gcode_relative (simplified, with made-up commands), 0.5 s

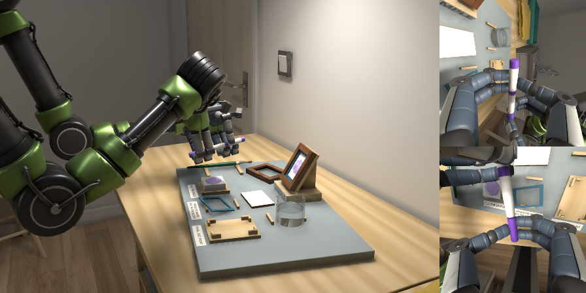R 496 93 996, 9 25 -96, 23 -95 -22, 6, tips 0 -11 127, 12 11 130, -12 12 130. L 581 99 1012, 25 -87 -42, -5 -44 90, 5, tips 0 11 128, 12 -11 130, -12 -10 130. Base. Camera 384 -812 1310, 17 94 -30, 98 -18 -2

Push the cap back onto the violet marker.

T1 G91 G1 X6.7 Y2.0 Z0.2 A0.0 B0.0 C0.0 S0.0
T1 M100 (thumb) 0.0 -0.5 1.0
T1 M100 (index) 0.0 -0.9 -1.4
T1 M100 (middle) 0.0 -1.3 -0.5
T2 G91 G1 X-6.7 Y-1.8 Z-0.8 A0.0 B0.0 C0.0 S0.0
T2 M100 (index) 0.0 0.2 -1.2
